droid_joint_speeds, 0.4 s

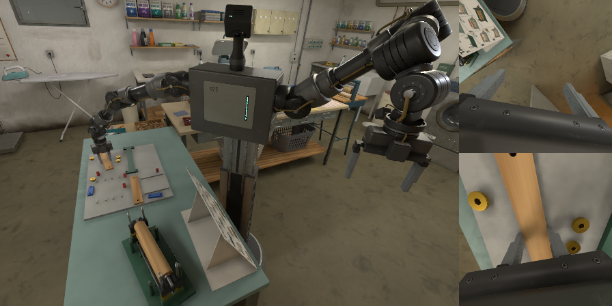R joints 3 76 -89 37 -5 39 29, 84 -835 846, 0 0 -100, -85 53 0, 43. L joints -16 136 18 105 -71 40 126, 427 485 1357, 0 0 -100, 0 100 0, 110. Torso joints 917. Base. Camera 946 292 1668, -81 -28 -52, -35 94 5

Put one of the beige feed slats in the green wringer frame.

[0.16, 0.34, 0.01, 0.56, -0.19, -0.24, -0.09, 0.72, 0.00, 0.00, 0.00, -0.01, 0.00, 0.00, -0.01, 0.00, 0.000, 0.000, 0.000, 0.000]
